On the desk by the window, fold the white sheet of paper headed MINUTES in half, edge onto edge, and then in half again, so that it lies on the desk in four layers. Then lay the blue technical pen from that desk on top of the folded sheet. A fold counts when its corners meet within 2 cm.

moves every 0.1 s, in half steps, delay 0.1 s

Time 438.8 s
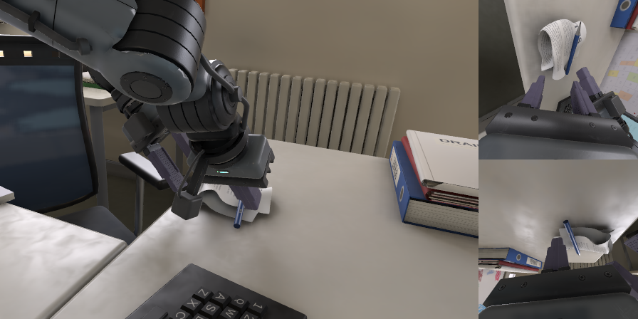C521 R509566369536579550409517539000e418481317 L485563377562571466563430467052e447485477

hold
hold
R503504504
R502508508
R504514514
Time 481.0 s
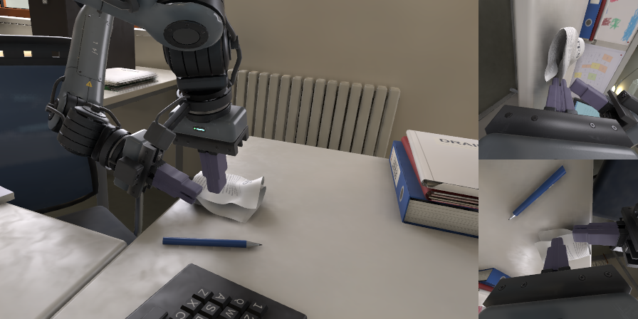C521 R495563373514595527408502540000e421481322 L487570377589534470532406490002e429492451

R503494495
R501498498501500498500
hold
hold
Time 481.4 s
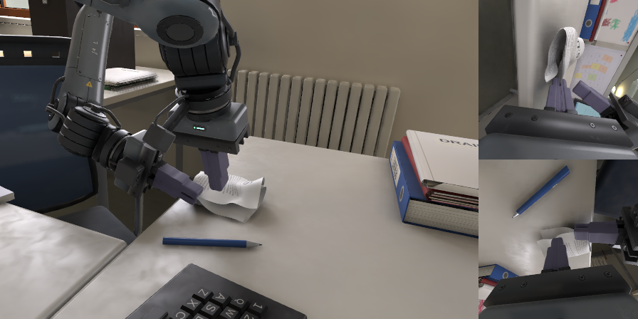C521 R496562373516594530408503540000e419481319 L488570377589534471532406489002e428492451

R506500506503500499500
R513500509504500497500
R519502515506500494500
R523506517508502493500
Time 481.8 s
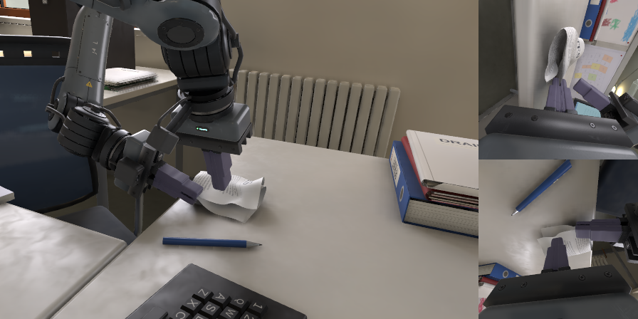C521 R498562374518593532408504540000e420481320 L487570377589534471532406489002e428492451

R524514518509502491500
R524518518510500490500
R517522516509500491500
R509524509508500493500
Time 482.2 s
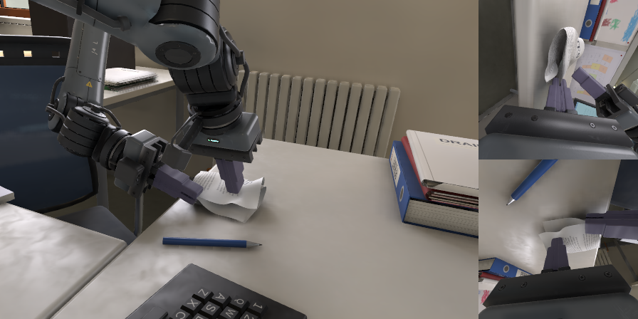C521 R503565378524589538409507540000e420482322 L487570377589534471532406489002e428492451

R504522502506500494500
R503516499 L500500500500500500508
R502506501501502498500
R502500501
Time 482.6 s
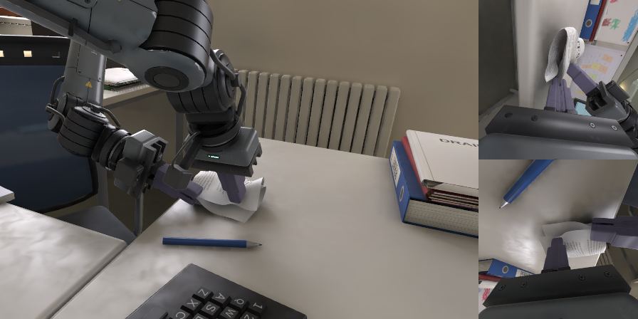C521 R504569379527587541409508541000e420483324 L487570377589534471532406489002e428492451

R498500499501500498500
hold
hold
L500500500500500500510
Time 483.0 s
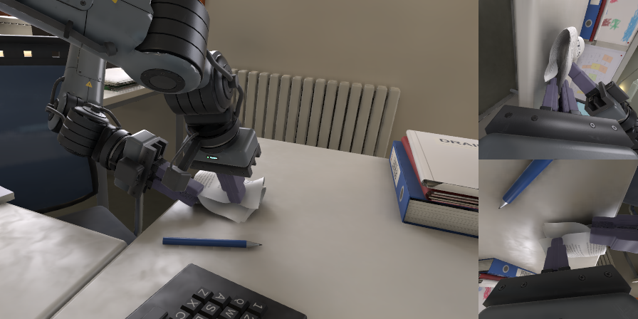C521 R504569379528587542409509541000e419483324 L487570377589534471532406489010e428492451

L500498500
L497496501500500500510
L495494502
L495492502500500500506
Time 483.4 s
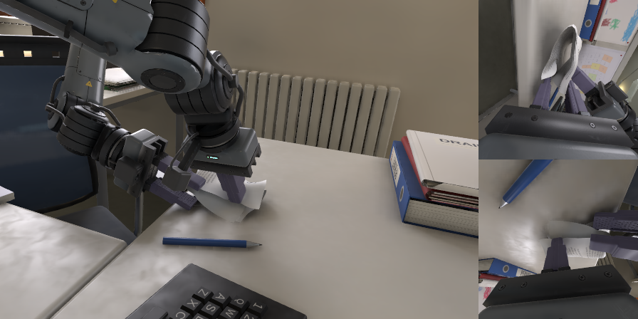C521 R504569379528587542409509541000e419483324 L487569377589534471532406489030e429492451

L495490502
L495492502
L495494502
L497496501
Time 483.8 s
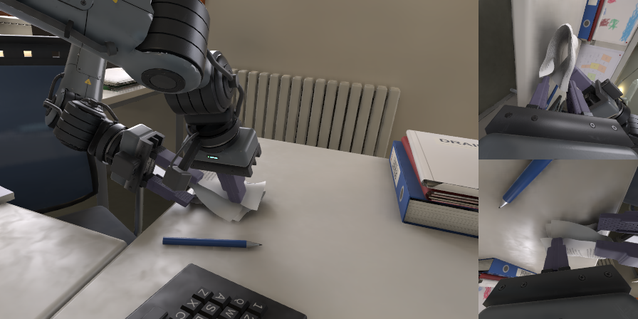C521 R504569379528587542409509541000e419483324 L486567378589534471532406489036e430492453

hold
L500500500
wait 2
L500500500502498508500
L501500503506498519503
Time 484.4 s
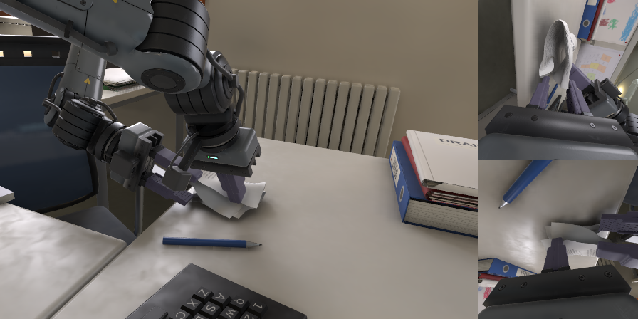C521 R504569379528587542409509541000e419483324 L486567378589534471532406489036e430492453

L504498502507496529500
R502500501 L504498502511494535504
L500496500511494531500
L500496500506496522492
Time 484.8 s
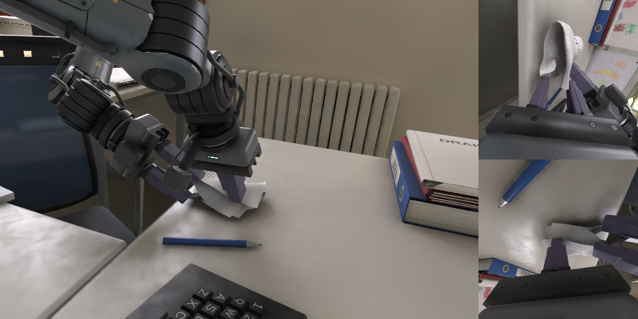C521 R504569379528587542409509541000e419483324 L486567378581553476551415485036e438490461

L500500500502498513500
R500500500
L500500500
hold
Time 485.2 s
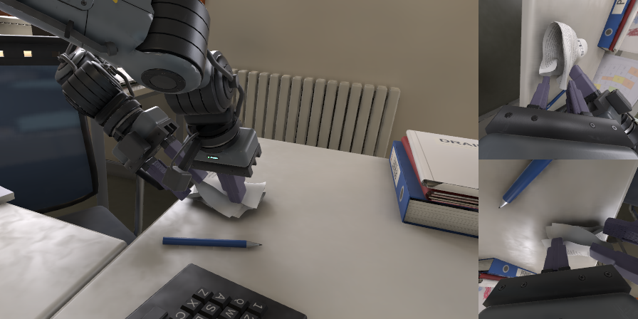C521 R504569379528587542409509541000e419483324 L486566378576562479560421484028e439489464

hold
L500500500500500500486
hold
hold
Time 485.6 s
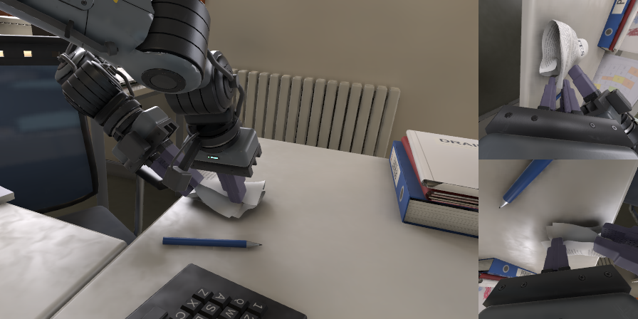C521 R504569379528587542409509541000e419483324 L486566378576562479560421484014e439489464

hold
L500500500500500500493
L500500500500500500493
L500500500500500500495
hold
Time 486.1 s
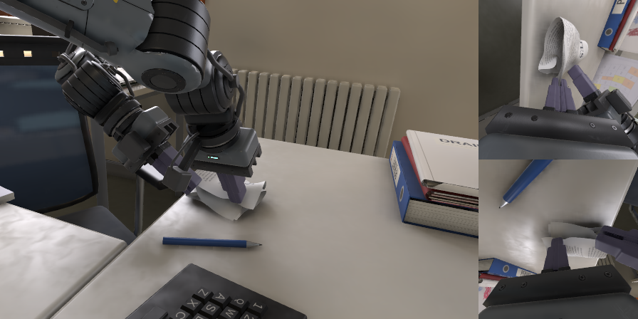C521 R504569379528587542409509541000e419483324 L486566378576562479560421484004e439489464

hold
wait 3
R500498500499500502500 L500500500501500498500
R500492496496500503500 L500502500498502495500
R500484491493500505500 L501506498497502489500
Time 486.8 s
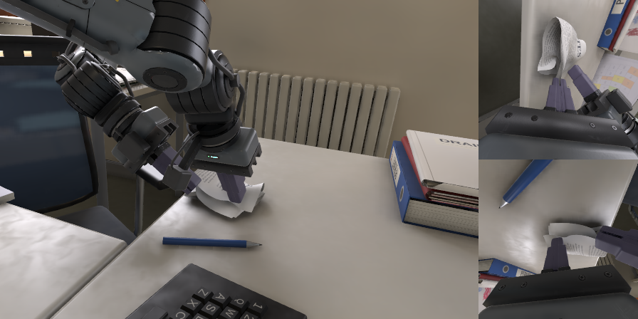C521 R504569379527587541409508541000e419483324 L486566378576561479559421484002e439489464

R497484476487500511500 L503508499494502481500
R496486461483500514500 L502510496493504476500
R496492452481500515500 L504510497492504473500
R495498454483498516500 L504508497492504473500
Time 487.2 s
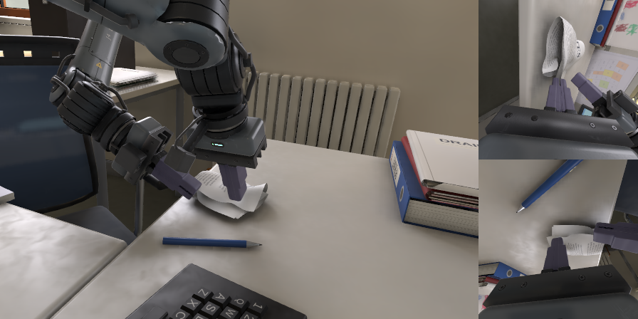C521 R503565372520593532409506540000e422480323 L486568378584548475546412486002e436490459

R497500464487498511500 L502506496494504478500
R497502476489500508500 L501504498496504486500
L500502500497502494500
R500500500 L502500501499500497500
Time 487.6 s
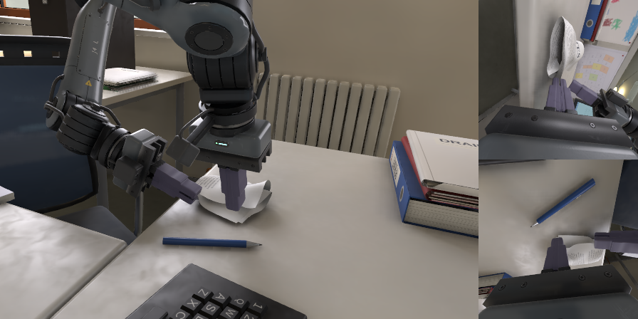C521 R503565365512597523408502540000e427477323 L487570377589535470533406489002e429492452

R500500500 L500500500
hold
hold
hold
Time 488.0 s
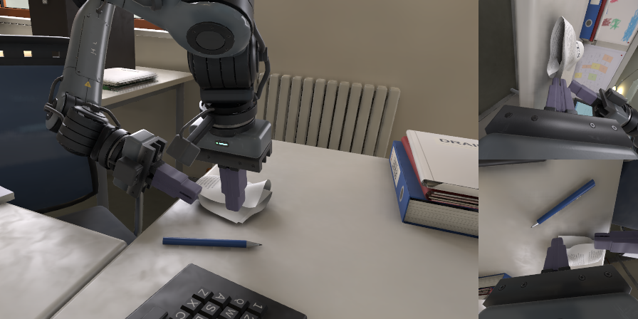C521 R503566365512597523408502540000e427477323 L487570377589534471532406489002e428492451

R501506503494500503500
R501512503487500507500
R500520504481500510500
R498528504477500513500
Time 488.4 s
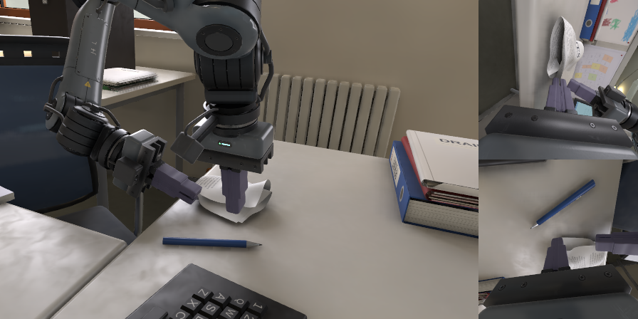C521 R503567365509598516408502540000e429476326 L487570377589534471532406489002e428492451

R500532504480500512500
R498532504484500509500
R497526501487500507500
R499520502492500502500
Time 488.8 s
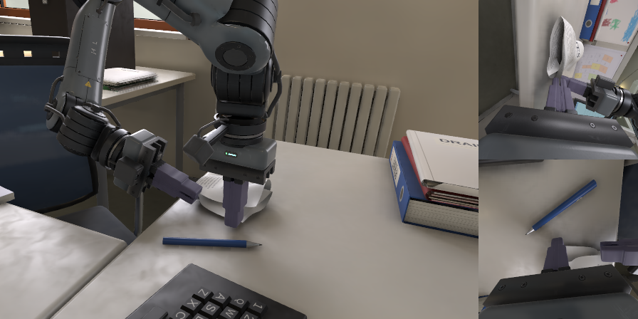C521 R502574366501600502408500539000e437472339 L487570377589534471532406489002e428492451

hold
R498508499
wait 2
L496500503
L493500505
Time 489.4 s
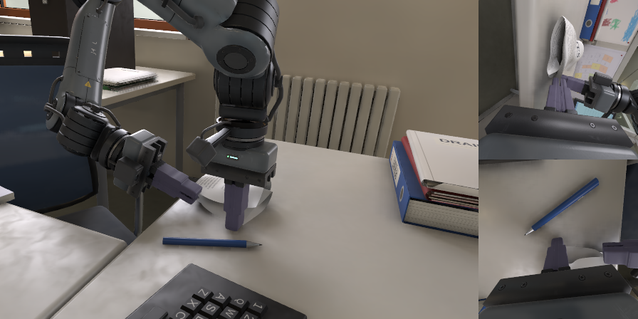C521 R503575366500600500408500539000e439471343 L487570377589534471532406489002e428492451

L487502507
L485504508
L485504510
L487502511
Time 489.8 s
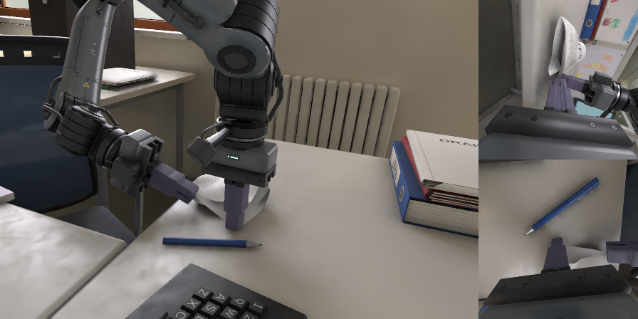C521 R503575367500600501408500539000e439471343 L485570378589534470532406489002e427493452

hold
hold
hold
L495502504
L499502502
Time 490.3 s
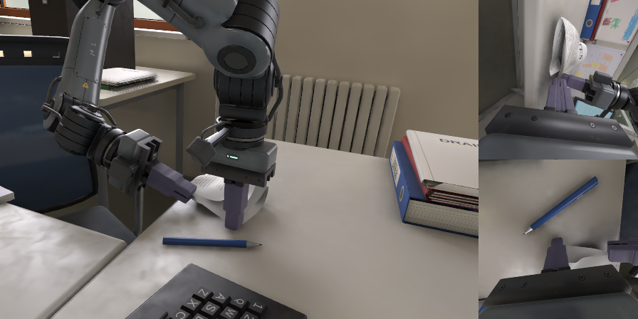C521 R502575367500600501408500539000e439471343 L485570378589534469532406489002e427493453

L500500500
L503500499
L503500499
hold
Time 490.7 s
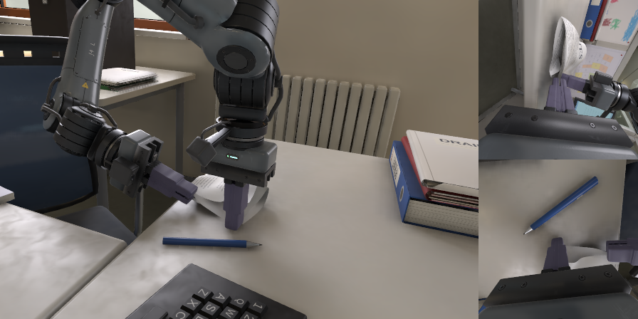C521 R503575367500600501408500539000e439471343 L485570378589534470532406489002e427493452

R496508495
hold
hold
R497496494500500500500
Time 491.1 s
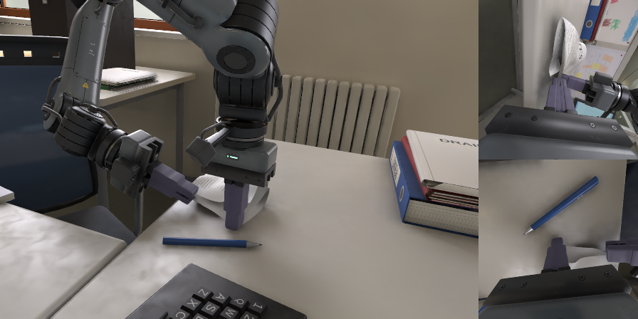C521 R503575367500600501408500539000e439471343 L485570378589534470532406489002e427493452

R497482494504500497500
R501464498507502495500
R504452500510502494500
R509444509511500492500
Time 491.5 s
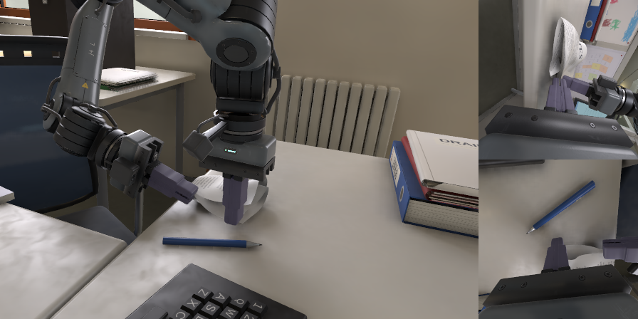C521 R502571366502600503408501539000e436473337 L485570378589534471532406489002e427493452

R511446517512500491500e488500464
R516462529513500489500
R519476540513500489500
R520488552512500491500
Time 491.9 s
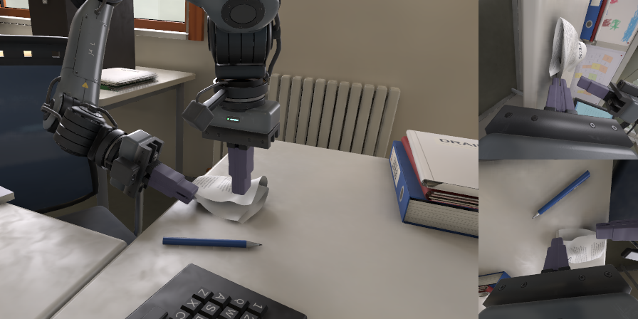C521 R505560370510599512408504540000e433473329 L485570378589534471532406489002e427492452

R523492558508500493500
R522500555505500496500
R518504551
R511508538
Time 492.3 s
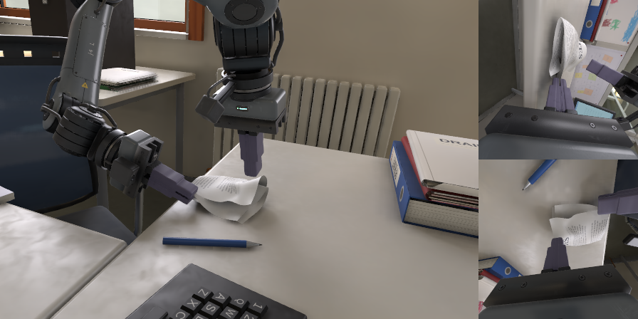C521 R510559381515597518409506540000e435474334 L485570378589534471532406489002e427492451

R508510527
R504506514
hold
R501500498
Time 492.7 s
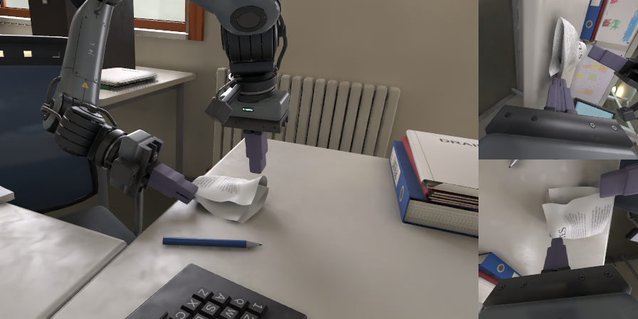C521 R512560388515597519409506540000e437473340 L485570378589534471532406489002e427493451

hold
hold
R500504500
R500512500
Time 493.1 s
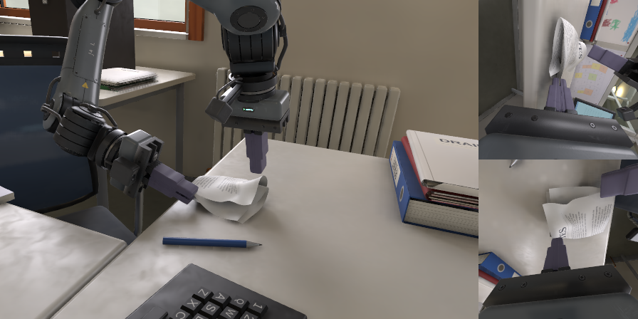C521 R512560388515597519409506540000e437473340 L485570378589534471532406489002e427492451

R500520500
R502524501
R501526503
R502524501
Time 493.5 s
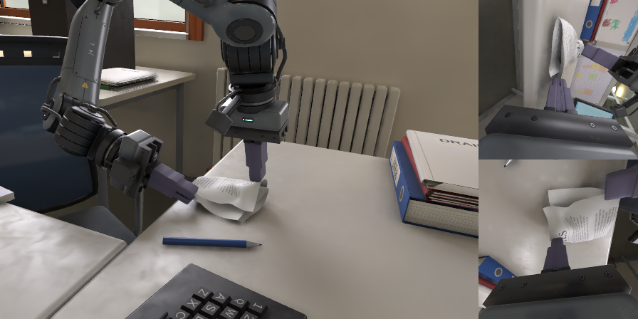C521 R512565388515597519409506540000e437473342 L485570378589534471532406489002e427492451

R500520500
R500514500
hold
hold
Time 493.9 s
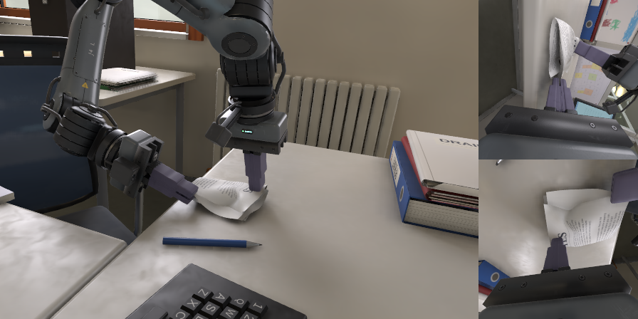C521 R512569388515597519409506540000e438472345 L485570378589534471532406489002e427492451

hold
hold
R500504500
R500508500499500502500
R502514501
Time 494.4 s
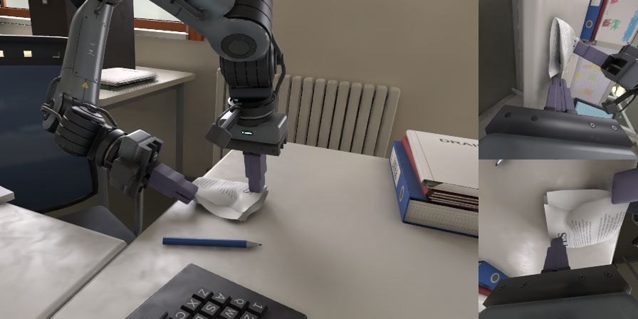C521 R512569388515597518409506540000e438472345 L485570378589534471532406489002e427492451

R501518503499500502500
R499520502
R500518500497500501500
R500514500496500503500
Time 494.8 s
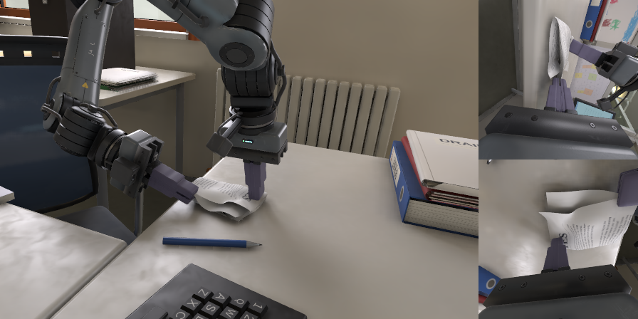C521 R512573388514597518409505540000e440471350 L485570378589534471532406489002e427492451

R502508501
R500506500
hold
hold
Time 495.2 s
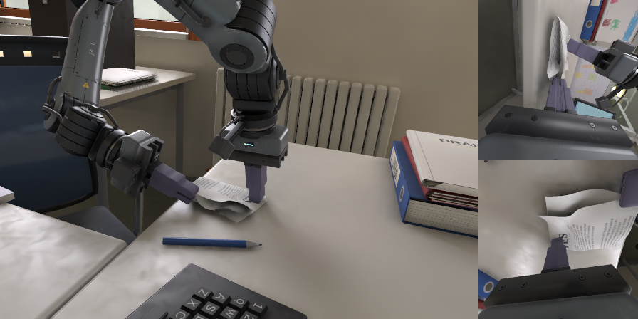C521 R512574388512598516408505540000e442468355 L486570378589534471532406489002e427492452

hold
R498496499501500498500
R498484499
R496474498501500498500
R498464499
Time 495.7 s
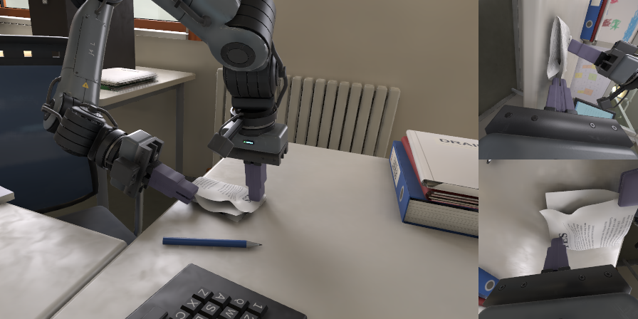C521 R512573388513598517408505540000e440470351 L485570378589534471533406489002e427493452

R491460504503500499500
R483460511
R475474514502500501500
R474488515501498503500
